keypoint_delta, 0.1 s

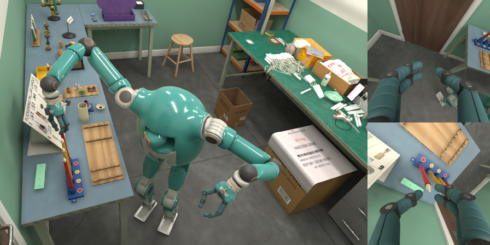R -463 973 913, 9 97 -21, 86 -18 -48, 23, tips 0 -21 145, 12 19 147, -12 19 146. L 228 983 558, -61 73 -31, -57 -14 81, 24, tips 0 21 145, 12 -20 146, -12 -20 146. Base. Camera 1260, 10 67 73, 99 -14 0

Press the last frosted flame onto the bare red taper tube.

R499477501504499498496500503t500500500i500500500m500500500 L500500500498499504503501496t500500500i500500500m500500500 B500500500
